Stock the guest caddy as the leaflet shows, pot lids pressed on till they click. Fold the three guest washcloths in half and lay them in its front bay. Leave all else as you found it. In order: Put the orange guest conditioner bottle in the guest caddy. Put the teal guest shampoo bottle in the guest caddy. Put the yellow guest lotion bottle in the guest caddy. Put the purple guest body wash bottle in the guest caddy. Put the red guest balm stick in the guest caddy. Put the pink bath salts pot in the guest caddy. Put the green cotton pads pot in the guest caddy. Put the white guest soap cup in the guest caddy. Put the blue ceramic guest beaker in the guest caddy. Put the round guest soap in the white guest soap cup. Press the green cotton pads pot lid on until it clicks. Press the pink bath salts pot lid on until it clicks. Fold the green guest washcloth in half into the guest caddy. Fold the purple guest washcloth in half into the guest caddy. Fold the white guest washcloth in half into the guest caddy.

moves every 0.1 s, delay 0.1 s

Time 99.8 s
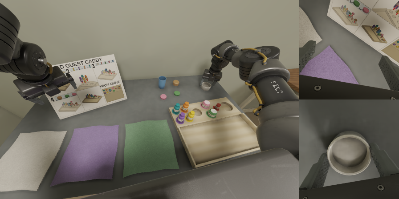C548 R611634402505599509592500460069e599550336 L408576323465587534569500572110e388486271 E489549

R500494499
R500487498
R500478497
R501471494
R503470486500501500500
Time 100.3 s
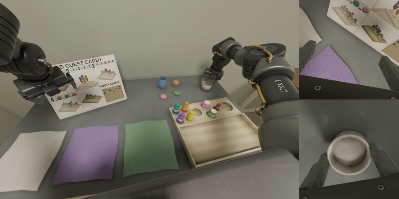C549 R611628401505599509592499460069e602544334 L408576323465587534569500572110e388486271 E489549

R506474477500502500500e535475478
R510485465500503501500
R512494457500504501500
R512499454500504501500
